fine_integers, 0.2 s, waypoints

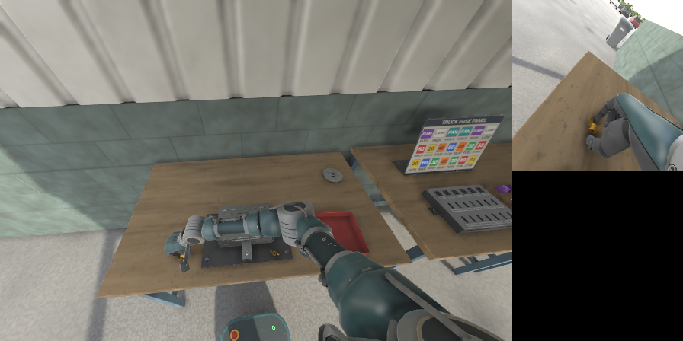R 393 251 839, 0 0 -100, 14 99 0, 19, tips 15 24 124, 15 71 125, 7 43 74, -10 40 66, -22 39 60. Base. Head -8 47. Camera 133 -12 1568, 67 -10 -73, -14 -99 0
39275,25065,83915,2198,31315,-33,1853,1531,2354,12441,1535,7072,12516,656,4341,7437,-1010,4044,6618,-2155,3901,5952,0,0,0,-1408,8188

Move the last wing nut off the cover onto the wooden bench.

39331,25130,87167,2140,31307,-39,1888,1549,2297,12461,1481,7060,12533,653,4340,7445,-1016,4046,6646,-2067,3863,5929,11,-8,3,-1298,8173
